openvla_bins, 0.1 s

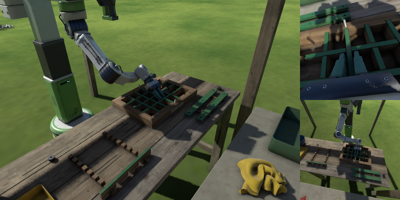R 74 -21 1347, 59 80 -11, -67 41 -62, 24. Base. Camera 748, -2 -85 -53

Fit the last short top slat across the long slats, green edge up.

128 122 124 128 129 128 66 128 128 128
